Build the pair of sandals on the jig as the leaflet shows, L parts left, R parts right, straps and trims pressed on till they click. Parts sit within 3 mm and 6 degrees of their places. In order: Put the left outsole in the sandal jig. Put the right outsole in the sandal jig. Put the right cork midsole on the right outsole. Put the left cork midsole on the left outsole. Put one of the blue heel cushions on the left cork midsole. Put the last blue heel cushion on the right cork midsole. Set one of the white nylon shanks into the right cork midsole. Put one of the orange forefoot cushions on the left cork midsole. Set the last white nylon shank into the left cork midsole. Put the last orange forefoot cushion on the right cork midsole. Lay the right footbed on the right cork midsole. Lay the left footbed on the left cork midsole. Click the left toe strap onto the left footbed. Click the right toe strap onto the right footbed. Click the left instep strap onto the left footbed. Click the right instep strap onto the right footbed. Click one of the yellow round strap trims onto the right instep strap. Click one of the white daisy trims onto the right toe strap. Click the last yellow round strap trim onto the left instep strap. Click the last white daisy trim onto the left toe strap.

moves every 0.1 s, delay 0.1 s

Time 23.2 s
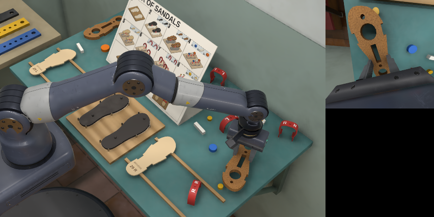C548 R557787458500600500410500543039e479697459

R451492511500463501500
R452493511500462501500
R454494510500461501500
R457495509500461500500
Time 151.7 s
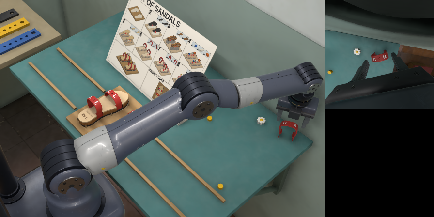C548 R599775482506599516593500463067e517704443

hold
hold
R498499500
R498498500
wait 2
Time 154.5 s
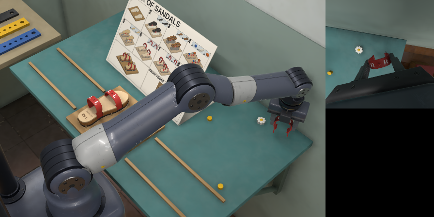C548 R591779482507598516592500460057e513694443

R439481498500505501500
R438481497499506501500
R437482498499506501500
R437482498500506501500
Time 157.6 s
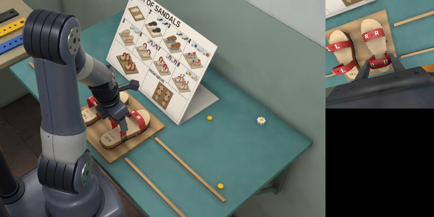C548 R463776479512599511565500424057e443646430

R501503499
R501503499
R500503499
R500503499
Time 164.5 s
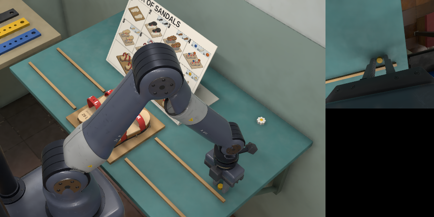C548 R540794435500600499565500424027e495666425

R499500500500500500481
hold
hold
hold
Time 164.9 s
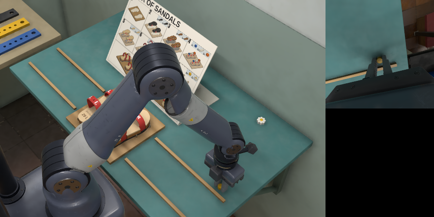C548 R540794435500600499565500424016e495666425

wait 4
R499499499
hold
hold
hold
R499491500
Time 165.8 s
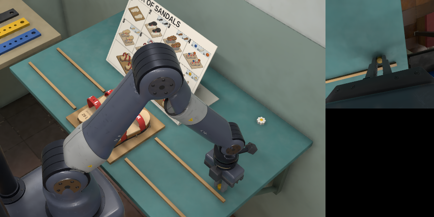C548 R540794434500600499565500424016e495666425

R496482502
R479478512
R461479522
R452480527
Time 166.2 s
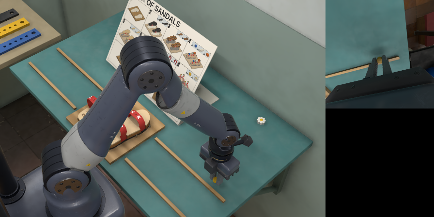C548 R531786440500600499565499424016e485659426

R451480528
R450480528
R450481528
R450482528
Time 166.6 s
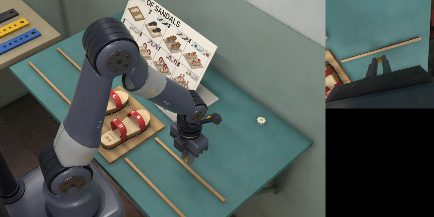C548 R510777452500600499565499424016e467651429

R451482528
R450483528
R449485529
R448487530
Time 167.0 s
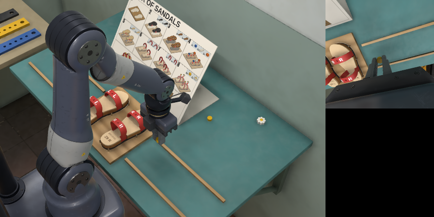C548 R489770464501600499565499424016e451647427

R448490529
R449494529
R451499528
R466505519
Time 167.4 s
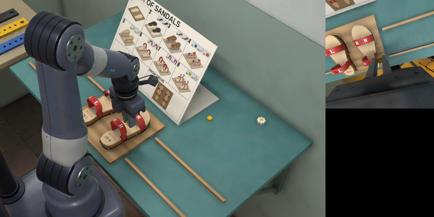C548 R467768477501600499565498424016e444646427

R483509510
R495507503
R499502501
hold
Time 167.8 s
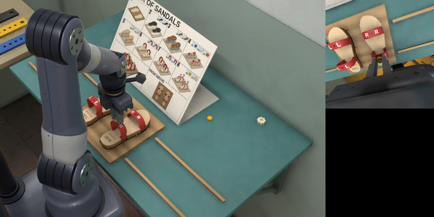C548 R463770479500600499565499424016e444646430

R500500500500501500500
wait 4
R501499499
hold
R501500499
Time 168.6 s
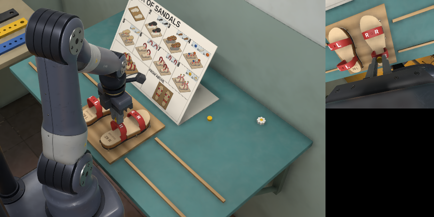C548 R463770479500600499565499424016e444646430

hold
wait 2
R500501499
R500503499500499501500
R500503499
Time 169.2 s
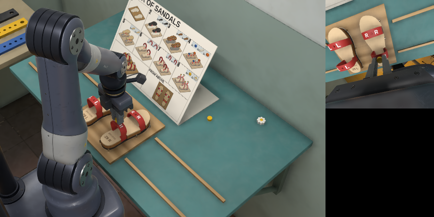C548 R463771479499600499565500424016e444647431

R501503499500500500500
R501503499
R500503500
hold
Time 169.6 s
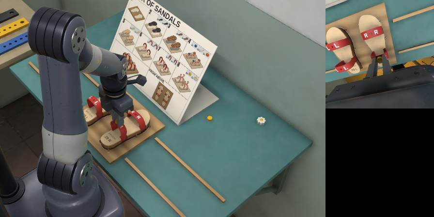C548 R463772479499600499565500424016e445647432

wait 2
R500502499
R500504499
R501506499
R501507499
hold
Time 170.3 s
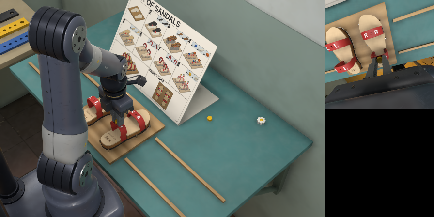C548 R463773479499600499565500424016e445647433

hold
R500503499
R500500499
R500499499
hold
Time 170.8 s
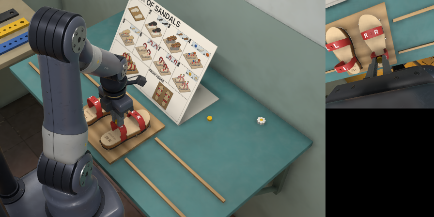C548 R463773479500600499565500424016e445647432

hold
R501499499500500500510
R501499499500500500509
R500499500
hold
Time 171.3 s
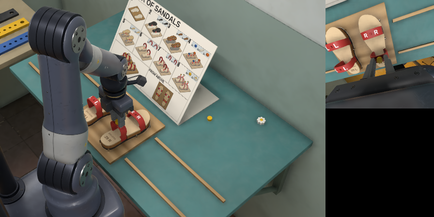C548 R463773479500600499565500424025e445647432

hold
hold
R501490499
R505481500
R526481504500499500500
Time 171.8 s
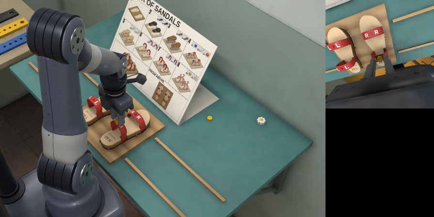C548 R464769479500600499565500424025e444646429

R549486508500498500512
R560491509500497500500
R563493510500496500500
R563495510500496499500
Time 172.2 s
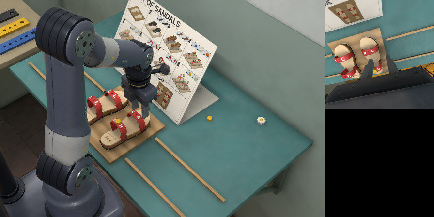C548 R487764483499600499568500427037e452648433

R563497510500496499500
R563500510500496499500
R564502510500496499500
R563504510500496499500
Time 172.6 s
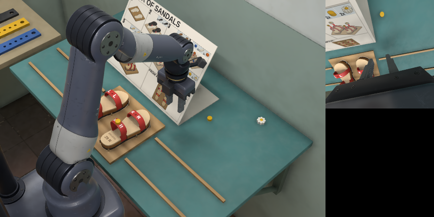C548 R510763487499600499572500431037e462652439

R561506510500495499500
R561508510500495499500
R560511509501496499500
R559515509501496499500
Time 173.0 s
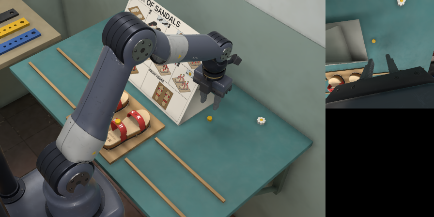C548 R541767492499600499577500436037e484665448

R558518509500496500500
R556522510500496500500
R555527509500496499500
R552533508501497499500
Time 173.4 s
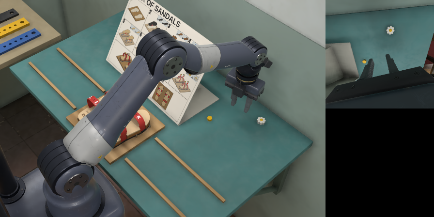C548 R562774496499600499580501441037e497679453

R546536508501497499500
R531529505
R516519503500499499500
R507509501
